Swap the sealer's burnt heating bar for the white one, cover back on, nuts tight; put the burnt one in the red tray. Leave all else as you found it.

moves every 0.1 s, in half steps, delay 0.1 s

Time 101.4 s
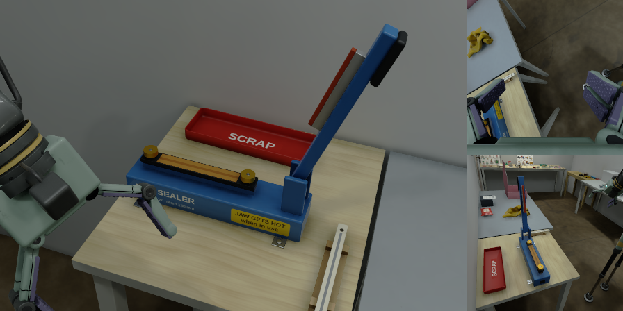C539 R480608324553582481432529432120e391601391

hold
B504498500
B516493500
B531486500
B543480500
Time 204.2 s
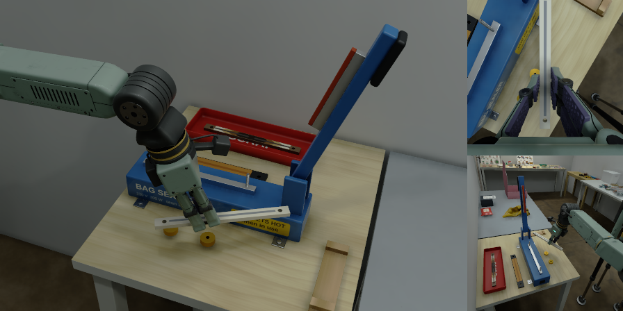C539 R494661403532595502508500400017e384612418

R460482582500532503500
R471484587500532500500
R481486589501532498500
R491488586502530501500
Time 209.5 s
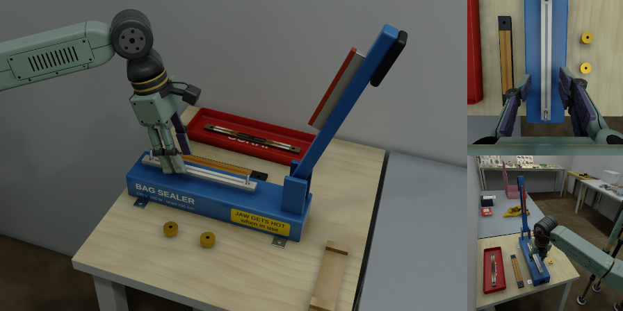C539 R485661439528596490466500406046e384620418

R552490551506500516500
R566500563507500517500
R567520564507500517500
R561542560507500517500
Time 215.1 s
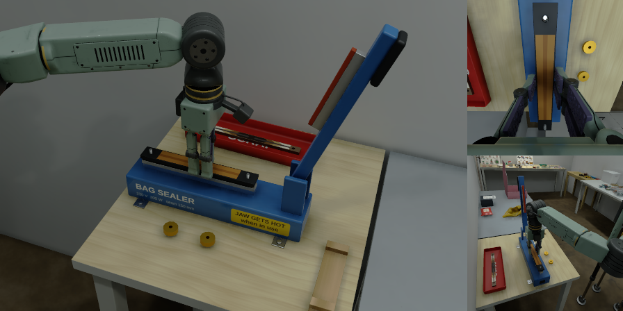C539 R496662433500600500466500406029e407609422

R500510500
R500510500
R499506502
hold
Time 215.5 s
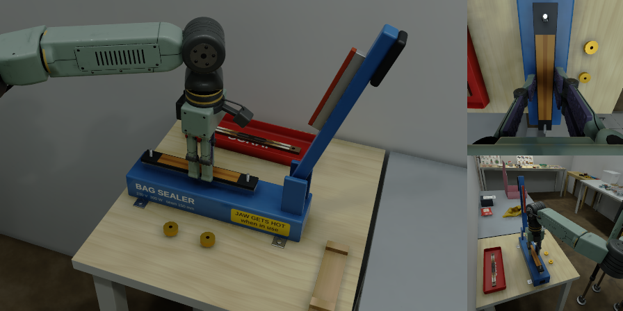C539 R496663433500600501466501406029e407609422

hold
R500500500
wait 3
R500504500500500500511
hold
R500506500
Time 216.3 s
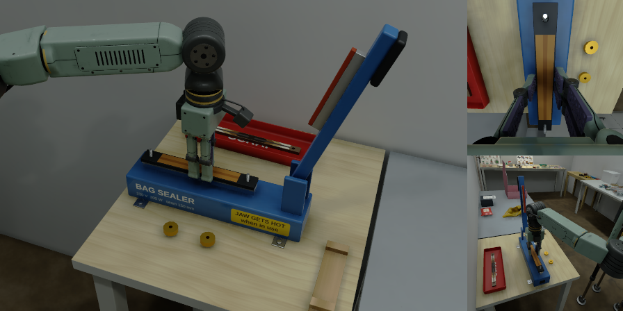C539 R496664433500600500466500406035e407609422

hold
hold
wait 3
R500494500500500500504
R500486500
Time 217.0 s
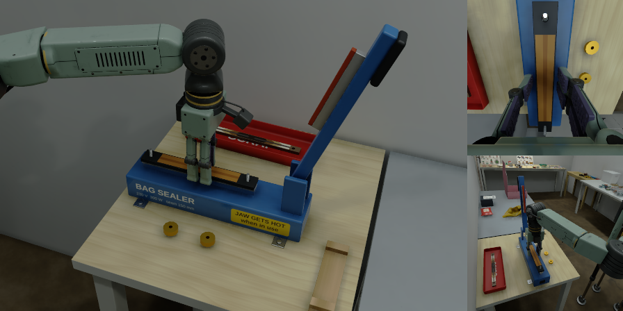C539 R496664433500600500466500406041e407609422

R500478500
R500476497
R502476480500492500500
R504482456500484500500
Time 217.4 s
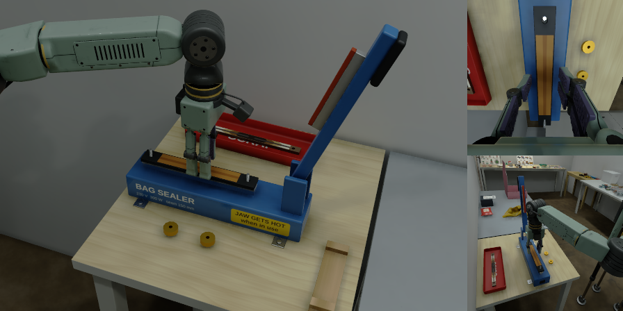C539 R496659432500600500467500405044e407607421

R506488429500480500500
R507500410498476499500
R506522404498474499500
R504546417500474500500
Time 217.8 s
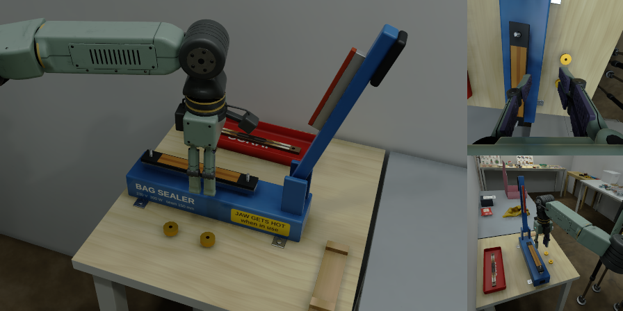C539 R498660415501600501484501401044e407605421

R504566442499476502500
R503572468497476500500
R500562486498476499500
R500544493498480499500
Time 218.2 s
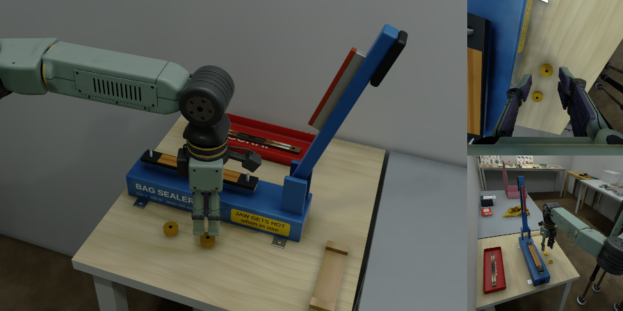C539 R498673406500600500501500400044e409609422

R501526498500488500500
R500514500500494500500
R499506502500496500500
hold
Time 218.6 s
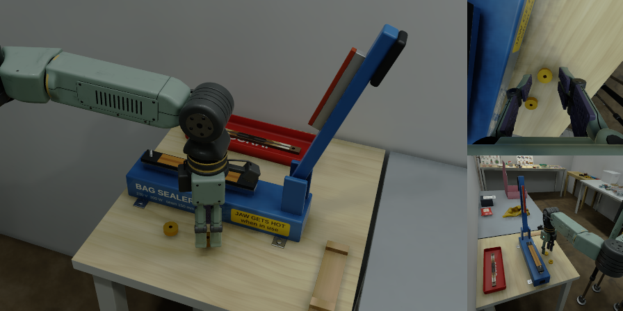C539 R498677406500600500508500400044e409610422

hold
hold
R500512500500500500493
R500524500
R501526498
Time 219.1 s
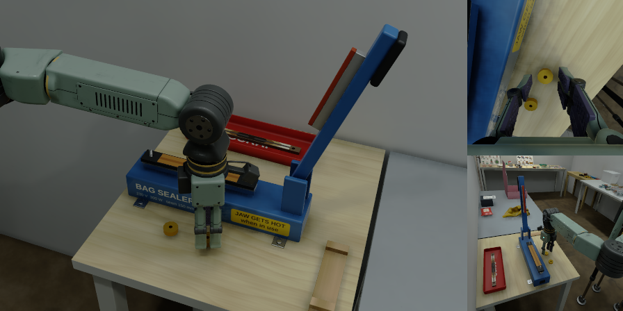C539 R498679406500600500508500400038e409612422

R501520498500500500481
hold
R500504500
hold
